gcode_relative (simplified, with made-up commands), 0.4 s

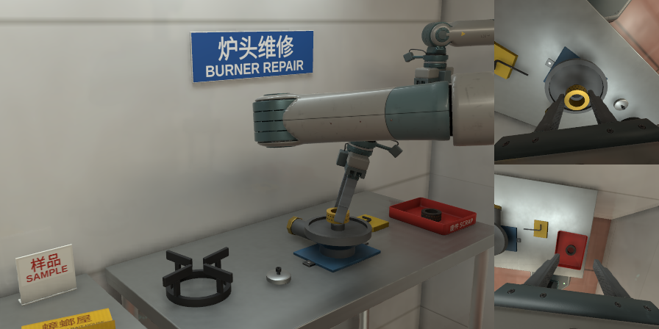R 586 -278 287, 0 0 -100, 0 -100 0, 84. L 552 148 111, 18 18 -97, -70 71 0, 58. Base. Camera -298 1096 559, 77 -59 -24, -61 -79 -2

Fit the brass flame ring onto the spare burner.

T2 G91 G1 X0.7 Y0.4 Z-15.2 A0.0 B0.0 C0.0 S47.2
